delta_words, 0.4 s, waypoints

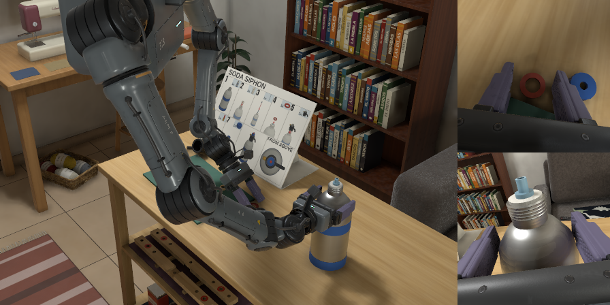R 274 865 1230, 67 7 74, 74 0 -67, 91. L 79 1048 1473, 55 68 -48, -65 0 -76, 50. Base. Camera 1847, 0 51 86, 100 0 0

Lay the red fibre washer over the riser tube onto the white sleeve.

R right 0 tipaway 0 close 10 L right 0 tipaway 0 close 40
